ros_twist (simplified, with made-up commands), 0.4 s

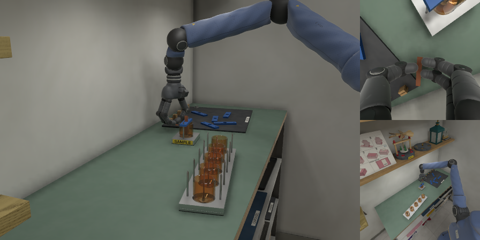R 435 -929 32, 0 0 -100, 99 13 0, 5, tips 0 -16 159, 15 12 160, -15 12 160. Base. Camera 1081 323 415, -46 -85 -25, -88 47 0

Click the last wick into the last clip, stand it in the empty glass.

twist: {linear: {x: 0.001, y: -0.001, z: 0.059}, angular: {x: 0.00, y: 0.00, z: 0.00}}
gripper: {position: 0.000}
thumb: {thumb_x: 0.000, thumb_y: 0.002, thumb_z: -0.003}
index: {index_x: 0.000, index_y: 0.000, index_z: 0.000}
middle: {middle_x: 0.000, middle_y: 0.000, middle_z: 0.000}
cmd_vel: {linear: {x: 0.000, y: 0.000}, angular: {z: 0.000}}
